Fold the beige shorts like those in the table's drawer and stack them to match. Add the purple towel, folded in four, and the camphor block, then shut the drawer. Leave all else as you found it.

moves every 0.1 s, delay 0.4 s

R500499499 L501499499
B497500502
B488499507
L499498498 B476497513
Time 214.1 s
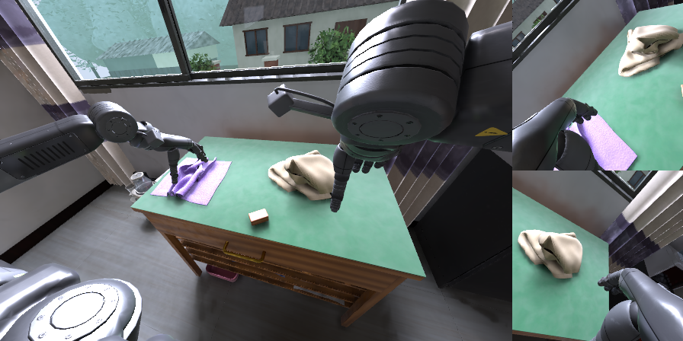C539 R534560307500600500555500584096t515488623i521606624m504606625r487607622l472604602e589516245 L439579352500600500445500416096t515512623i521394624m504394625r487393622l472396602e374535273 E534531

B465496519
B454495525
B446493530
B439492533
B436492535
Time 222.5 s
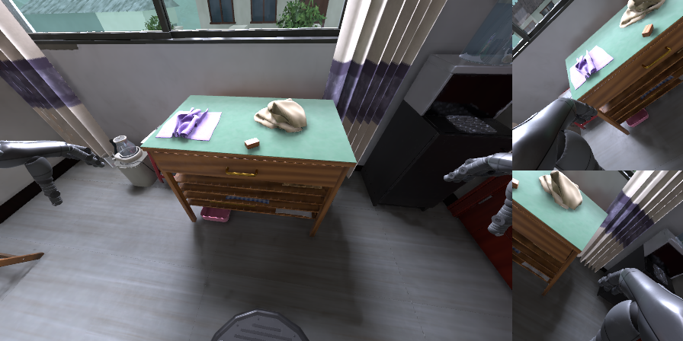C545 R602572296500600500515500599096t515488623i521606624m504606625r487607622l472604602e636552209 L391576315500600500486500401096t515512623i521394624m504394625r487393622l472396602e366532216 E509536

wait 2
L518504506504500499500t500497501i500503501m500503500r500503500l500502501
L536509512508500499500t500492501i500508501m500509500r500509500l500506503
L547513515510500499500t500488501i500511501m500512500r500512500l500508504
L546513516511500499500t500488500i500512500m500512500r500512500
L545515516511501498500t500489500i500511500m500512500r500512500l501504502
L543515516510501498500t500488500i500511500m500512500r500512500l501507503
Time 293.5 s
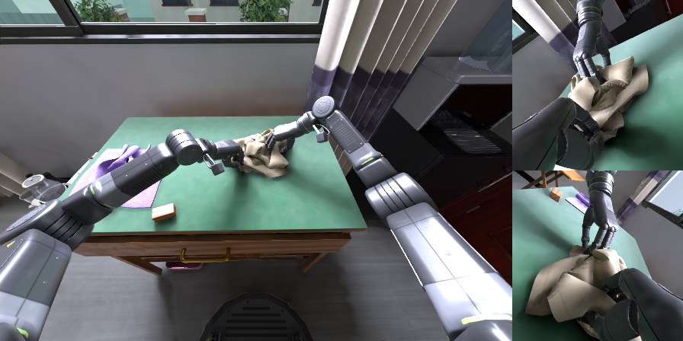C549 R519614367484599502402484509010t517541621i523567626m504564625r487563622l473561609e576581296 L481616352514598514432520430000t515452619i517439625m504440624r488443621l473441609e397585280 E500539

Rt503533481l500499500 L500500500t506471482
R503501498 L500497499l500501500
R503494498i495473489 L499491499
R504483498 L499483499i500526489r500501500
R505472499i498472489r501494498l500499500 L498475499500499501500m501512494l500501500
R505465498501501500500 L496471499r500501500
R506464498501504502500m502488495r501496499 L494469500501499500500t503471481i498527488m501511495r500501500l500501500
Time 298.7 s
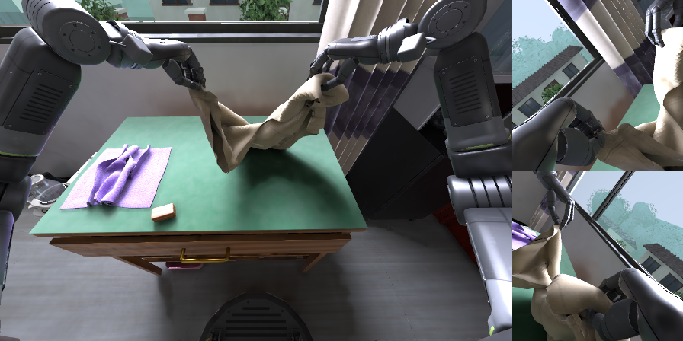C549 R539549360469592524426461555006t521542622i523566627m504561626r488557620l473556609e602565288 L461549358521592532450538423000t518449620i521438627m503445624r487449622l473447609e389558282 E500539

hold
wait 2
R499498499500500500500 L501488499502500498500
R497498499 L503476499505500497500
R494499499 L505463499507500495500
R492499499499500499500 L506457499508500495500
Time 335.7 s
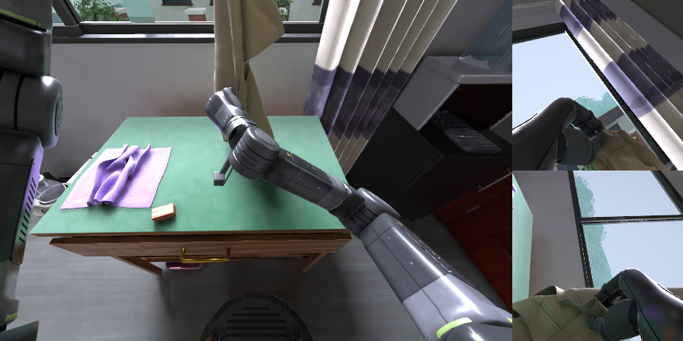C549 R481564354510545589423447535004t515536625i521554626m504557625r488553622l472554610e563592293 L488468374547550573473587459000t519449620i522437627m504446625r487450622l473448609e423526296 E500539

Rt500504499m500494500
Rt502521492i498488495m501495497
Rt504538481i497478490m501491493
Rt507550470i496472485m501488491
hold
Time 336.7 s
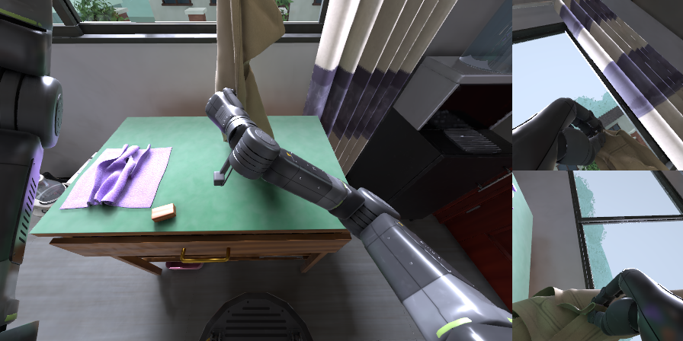C549 R481564354510545589423447535000t515541625i522551626m507552626r488547622l472549610e563592293 L488468374547550573473587459000t519448620i522437627m504446625r487450622l473448609e423526296 E500539

R504493498498501503500 L489500501499500501500
R509485497496501506500 L476502504498500501500
R514477496494501509500 L461505507496500502500
R517473496493501511500 L455509508495500503500
R518471496492502512500e506485507 L453511508495500503500
R517470496492502512500e513475510 L456512508495500504500
R517469496492502512500e518467512 L459514507495500504500
R518468496492502512500e515471509 L462515506495500503500
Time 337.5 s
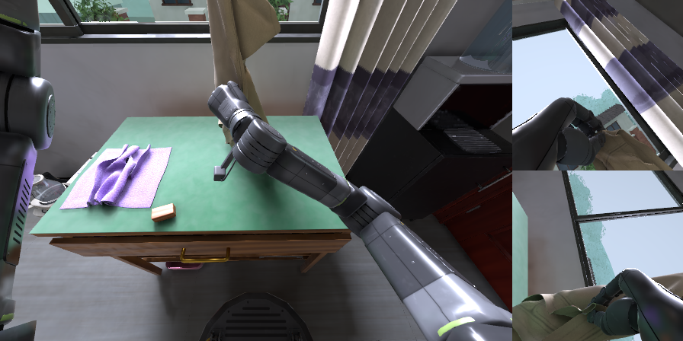C549 R483560354507550586427444538000t516541625i522551626m508552626r488547622l472549610e563591294 L479469375547552571471585456000t519448620i522437627m504446625r487450622l473448609e419527295 E500539

R517469497492502512500e507480506 L467517504495500503500
R516468498492502512500e501485505 L471517503495500504500
R514469498492501512500e498486505 L477518501495500504500
R514468498493501512500e503480505 L483519500495500504500
R514468499493502512500e508474505 L490520497495500503500
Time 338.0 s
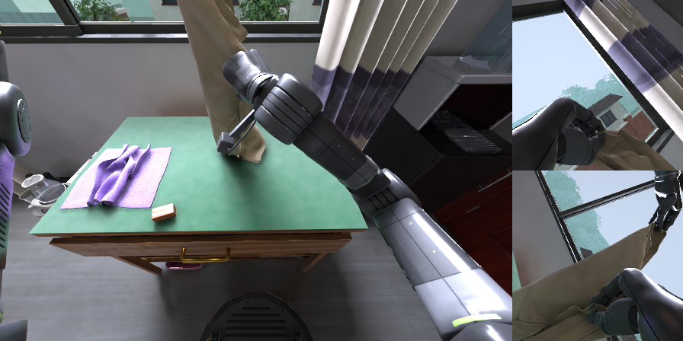C549 R491546352498562578440436549000t516541625i522551626m508552626r488547622l472549610e569579298 L457477379544561566467579449000t519448620i522437627m504446625r487450622l473448609e411528292 E500539

R514467499493502512500e505475505 L496521495495501503500
R512467499493502511500 L499524495495502504500
R512467500493501510500 L499525495496503504500
R511467500494501510500e499478503 L500527495496504504500
R512466501494501510500e506472501 L500529494495504504500e490514497
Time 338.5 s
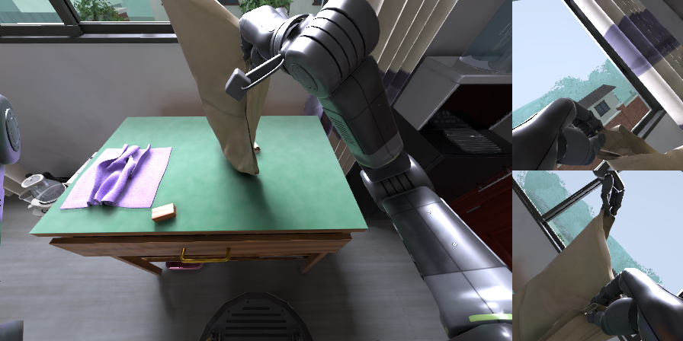C549 R498531351486571570455433559000t516541625i522551626m508552626r488547622l473549610e571569300 L446487380540568561463573443000t519448620i522437627m504446625r487450622l473448609e406532290 E500539

R512465501494502510500e506471500 L502531493495504504500
R513465502494502510500 L503533493495504504500
R511466502494502510500 L503535493495504504500
R511466503493501510500e500474499 L503538494495504504500
R510465503493501510500e504469497 L504539494496504503500
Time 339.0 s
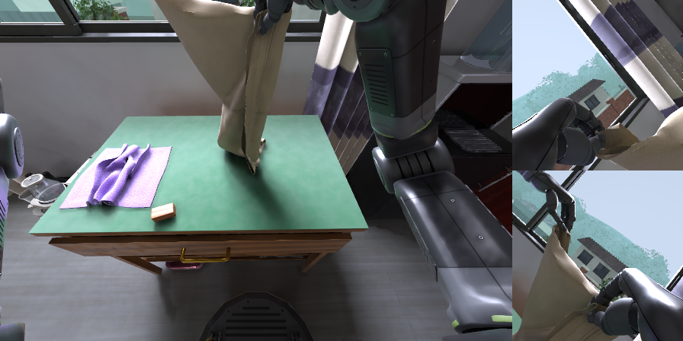C549 R503515351475575561469434568000t516541625i522551626m508552626r488547622l473549610e571557302 L445501378538575553455566439000t519448620i522437627m504446625r487450622l473448609e402538289 E500539

R511463504494502510500e501470497 L506540493496504503500
R510464504494502510500e495473497 L508541491495504504500
R509465504494501510500e498471495 L509542491495504504500
R508467504495501509500e502471493 L508539492496504503500
R507472504496501508500e500475494 L508535493497503503500
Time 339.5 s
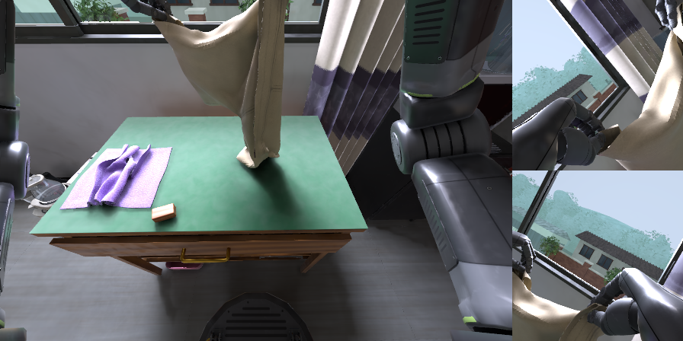C549 R507499353463577552481439577000t515541625i522551626m508552626r488547622l472549609e571544302 L446520375537582545447558438000t519448620i522437627m504446625r487450622l473448609e397549287 E500539

R505478502497501506500 L508525494497502502500
R504484501498501505500 L506519495498502502500
R504490500 L503509497
L501503498
R502497498500500500500
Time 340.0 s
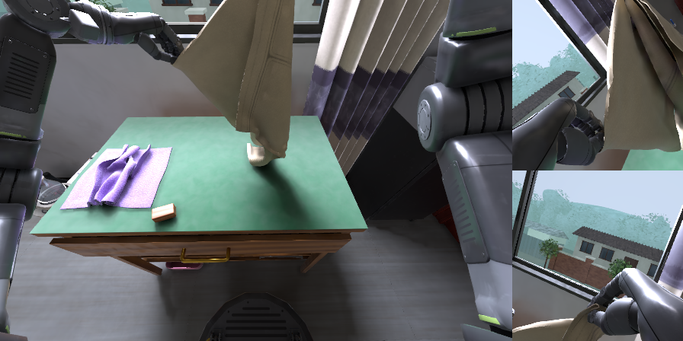C549 R510483356452575545492445583000t515541625i522551626m508552626r488547622l472549609e571530299 L449541371535586537440550437000t519448620i522437627m504446625r487450622l473448609e393559285 E500539

hold
hold
hold
hold
hold
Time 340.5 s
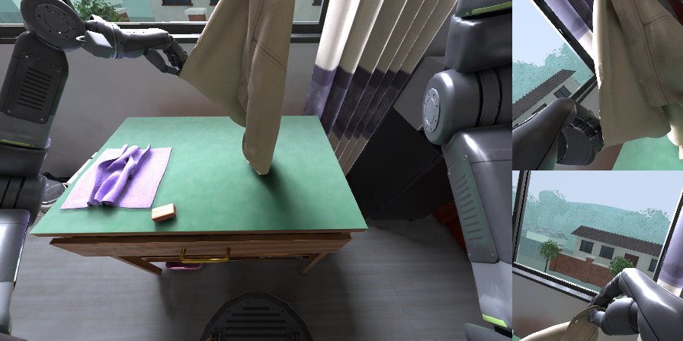C549 R511479357449574544495446584000t515541625i522551626m508552626r488547622l472549609e569527298 L450546370534588534439548438000t519448620i522437627m504446625r487450622l473448609e393562284 E500539

hold
hold
hold
L501499499
L502499499
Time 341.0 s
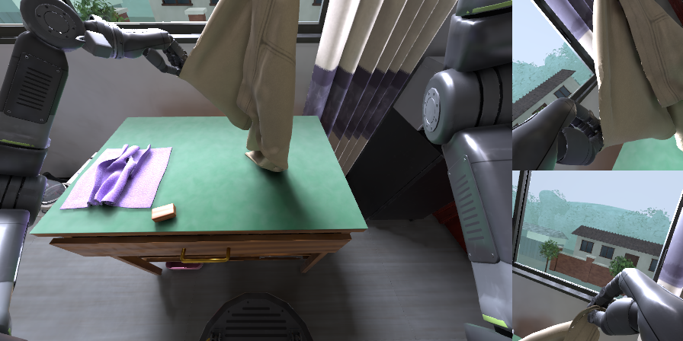C549 R511479357449574544495447584000t515541625i522551626m508552626r488547622l472549609e569527298 L450546370534588534439548437000t519448620i522437627m504446625r487450622l473448609e393562284 E500539

L508501500
L516504501
L526508503
L532510504
L535511504
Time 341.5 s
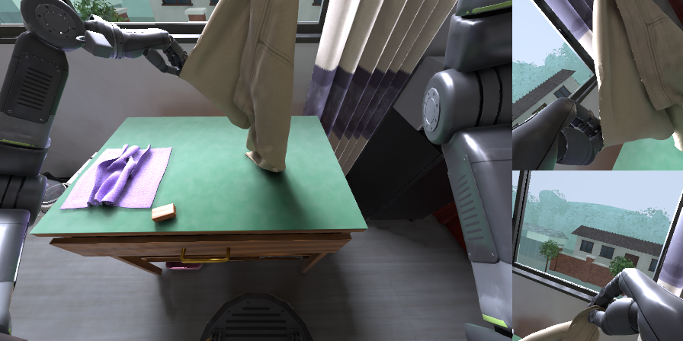C549 R511479357449574544495447584000t515541625i522551626m508552626r488547622l472549609e569527298 L451546370534588534439548437000t519448620i522437627m504446625r487450622l473448609e393562284 E500539

L535510504500500500500
L532509504
L527508503
L521506502
L515505501t502472481
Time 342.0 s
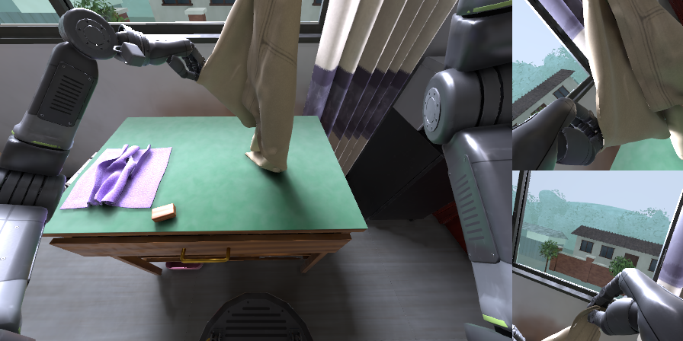C549 R511479357449574544495447584000t515541625i522551626m508552626r488547622l472549609e569526298 L462551372534588534439548437000t519448620i522437627m504446625r487450622l473448609e398564287 E500539

L509502500t500483489i497523491m500504497r500495500l498495501
Lt497508501i498505497m500491500r500488500l498487501
Lt496529504i499491498m500482500r500477501l499478500
L500498499t496533505i501488498m501480501r500483500
Lt497532504i501486500m500485501
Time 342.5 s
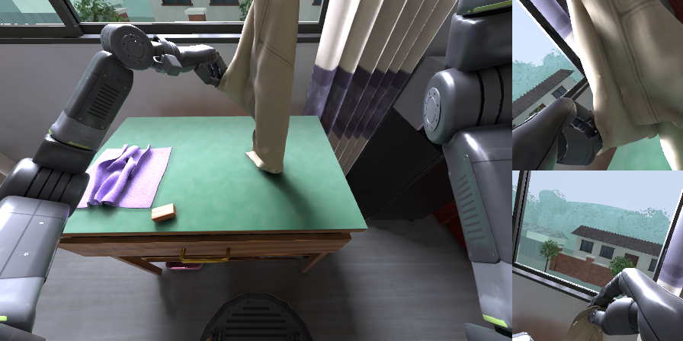C549 R511479357449574544495447584000t515541625i523551626m508553626r488547622l472549609e569526298 L475555375534588534439548437000t519448620i522437627m504446625r487450622l473448609e404566291 E500539

Lt499513501i500494500m500494501r500495499l501495499
Lt500502500m500499500
Li500501500m500501500
hold
Lm500501500
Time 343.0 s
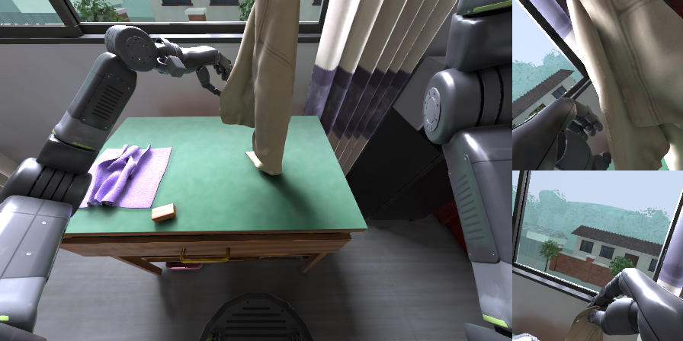C549 R511479357449574544495447584000t515541625i523551626m508553626r488547622l472549609e569526298 L475555375534588534439548437038t515479624i521427625m504426625r487429622l472426610e405566291 E500539

Lt500499500
hold
hold
hold
hold
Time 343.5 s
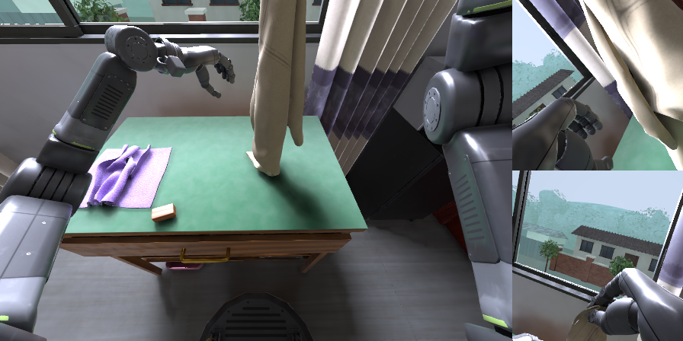C549 R511479357449574544495447584000t515541625i523551626m508553626r488547622l472549609e569526298 L475555375534588534439548437041t515481624i521426625m504425625r487426622l473423609e405566291 E500539

hold
hold
L489497495t500501500i500499500m500499500r500498500l500499500
L477494492t500507500i500493500m500493500r500493500l500493500e484498491
L465492487t500510500i500490500m500490500r500490500l500490500
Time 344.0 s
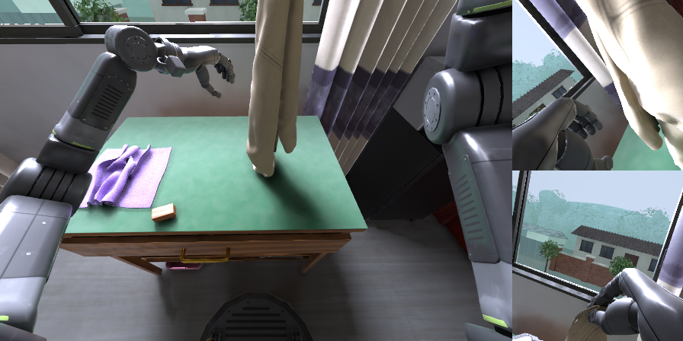C549 R511479357449574544495447584000t515542625i523551626m508553626r488547622l472549609e569526298 L475555375534588534439548437040t515481624i521426625m504426625r487426622l473423609e404566291 E500539

L462491482
L465492477
L472493474
L481494470500502500500
L487494466500503500500
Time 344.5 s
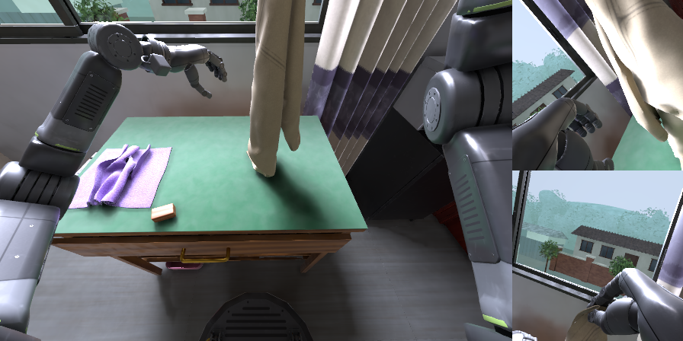C549 R511479357449574544495447584000t515542625i523551626m508553626r488547622l472549609e569526298 L468554372534588534439548437051t515486625i521420625m504420625r487419622l473417609e399565288 E500539

L491495464500503500500
L493495462499503501500
L495495459499504501500
L498495458500504500500e481497477
L501496459500504500500
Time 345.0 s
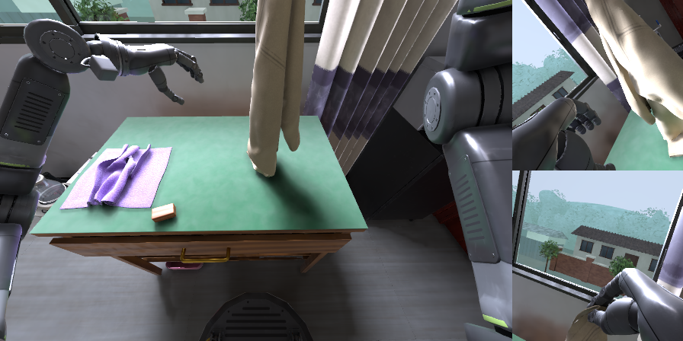C549 R511479357449574544495447584000t515542625i523551626m508553626r488547622l472549609e569526298 L455551359534587534438548439060t515491624i521416625m504416625r487415622l473413609e387567278 E500539

L504497464500503500500
L505498471499503500500
L505499479
L503499488
hold
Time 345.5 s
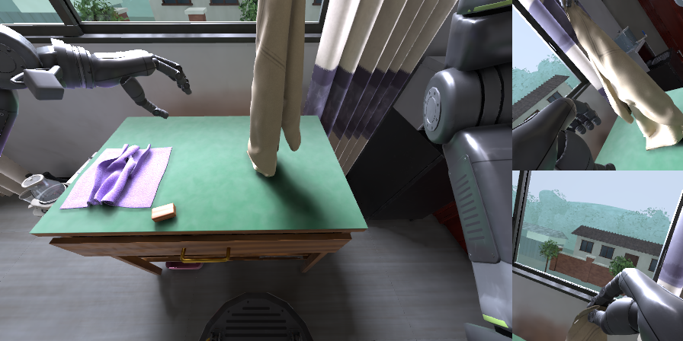C549 R511479357449574544495447584000t515542625i523551626m508553626r488547622l472549609e569526298 L452549340536588532434548442060t515491624i521416625m504416625r487415622l473413609e377566266 E500539

hold
L501498499
hold
hold
hold
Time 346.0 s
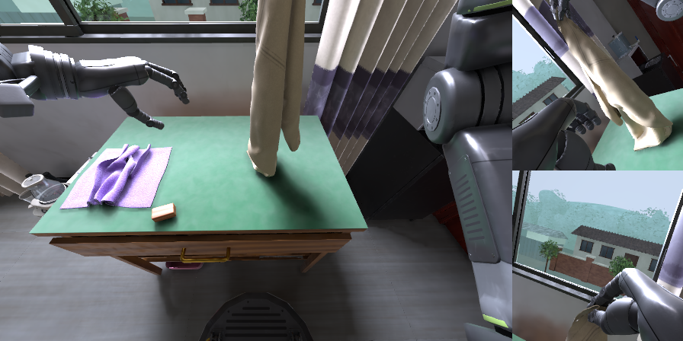C549 R511479357449574544495447584000t515542625i523551626m508553626r488547622l472549609e569526298 L454549330537588531433548444060t515491624i521416625m504416625r487415622l473413609e374566262 E500539

hold
hold
L502499499
hold
hold
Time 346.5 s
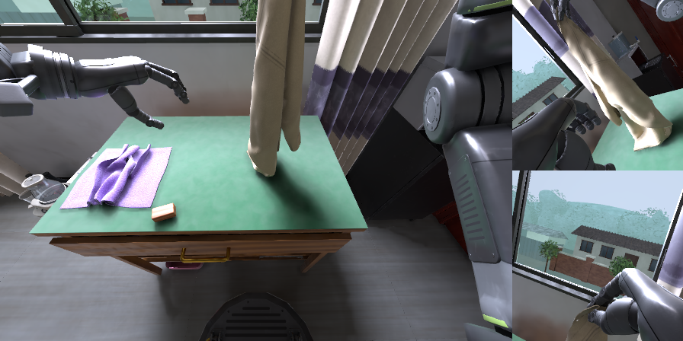C549 R511479357449574544495447584000t515542625i523551626m508553626r488547622l472549609e569526298 L454549330537588530433548444060t515491624i521416625m504416625r487415622l473413609e374566262 E500539

L501498499
hold
hold
L501499499
hold
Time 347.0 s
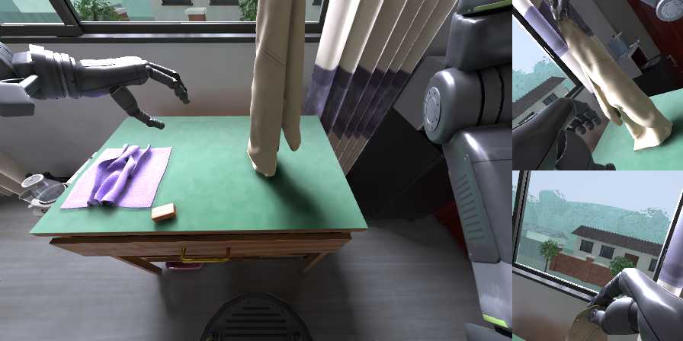C549 R511479357449574544495447584000t515542625i523551626m508553626r488547622l472549609e569526298 L454549331537588530433548444060t515491624i521416625m504416625r487415622l473413609e375566262 E500539

R502498498501499500500
R502497497503496499500
R502496496505492497500
R501495494506489496500
R501494494507488496500
R501494494508487496500
R501495494508487496500
R501494493507487496500
R500494493507486495500
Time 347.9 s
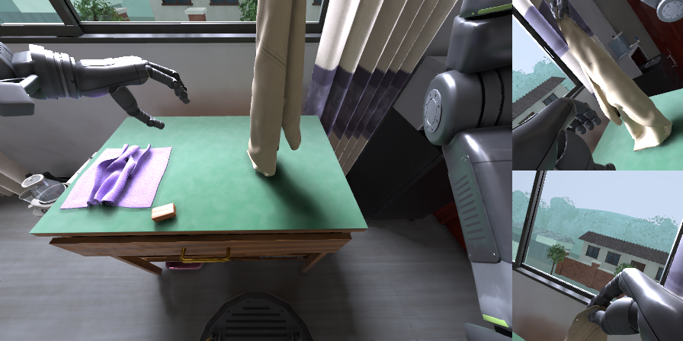C549 R511478356448574543485442580000t515542625i523551626m508553626r488547622l472549609e570527299 L454549331537588530433548444060t515491624i521416625m504416625r487415622l473413609e375566262 E500539

R500493493508486495500
R500494494508487496500
R501494494508487496500
R501495494507487496500
R501495493507487495500
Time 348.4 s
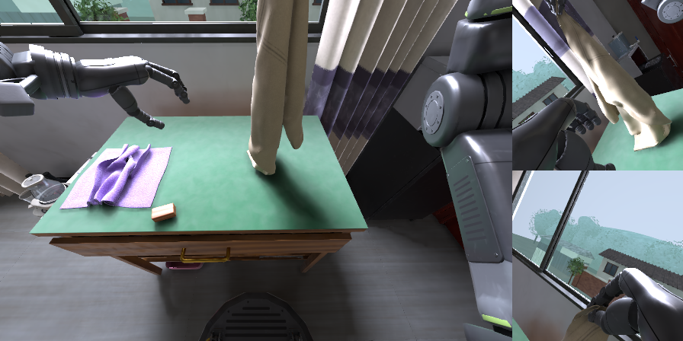C549 R511476353444572540464435567000t515542625i523551626m508553626r488547622l472549609e571528299 L454549331537588530433548444060t515491624i521416625m504416625r487415622l473413609e375566262 E500539

R501494493508487495500
R501494493508487495500
R501495494508487496500
R500495494507487496500
R501494494507487496500
